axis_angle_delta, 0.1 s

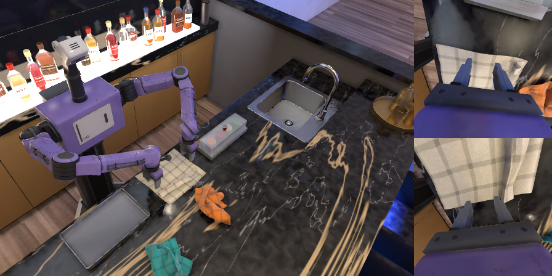R 472 47 55, -1 0 -100, 100 -1 -1, 48. L 478 284 55, -1 0 -100, 100 -1 -1, 48. Base. Camera 1121 -455 1261, -40 55 -73, 75 65 8

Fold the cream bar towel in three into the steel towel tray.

right position: 0.1 0.1 -2.9; rotation: 0.69 -0.73 -0.03 0.3
left position: 0.1 0.1 -2.8; rotation: 0.59 -0.72 0.36 0.2
base: 0.0 0.0 0.0
